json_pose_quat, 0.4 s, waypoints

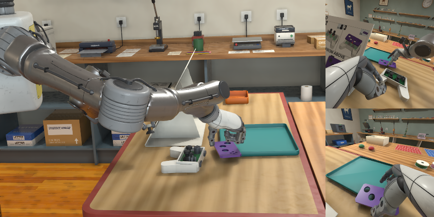R 675 -210 50, 10 49 -87, 98 -21 -1, 50, tips 11 5 134, 16 96 136, 7 47 80, -11 43 71. L 444 -136 112, 20 -66 -72, -96 -30 0, 6, tips 16 -35 134, 17 -64 135, 7 -49 68, -12 -46 60. Base. Camera 172 -1546 553, 21 94 -26, 97 -24 -6
{"right": {"position": [0.675, -0.210, 0.050], "rotation": [0.167, -0.753, -0.604, -0.199], "gripper": 0.050, "thumb": [0.011, 0.005, 0.134], "index": [0.016, 0.096, 0.136], "middle": [0.007, 0.047, 0.080], "ring": [-0.011, 0.043, 0.071]}, "left": {"position": [0.444, -0.136, 0.112], "rotation": [0.222, 0.747, -0.551, 0.300], "gripper": 0.006, "thumb": [0.016, -0.035, 0.134], "index": [0.017, -0.064, 0.135], "middle": [0.007, -0.049, 0.068], "ring": [-0.012, -0.046, 0.060]}, "base": [0.000, 0.000, 0.000]}

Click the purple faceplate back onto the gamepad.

{"right": {"position": [0.675, -0.210, 0.043], "index": [0.017, 0.097, 0.136], "middle": [0.007, 0.047, 0.079]}, "left": {"gripper": 0.000, "thumb": [0.020, -0.047, 0.131], "index": [0.019, -0.053, 0.132]}}
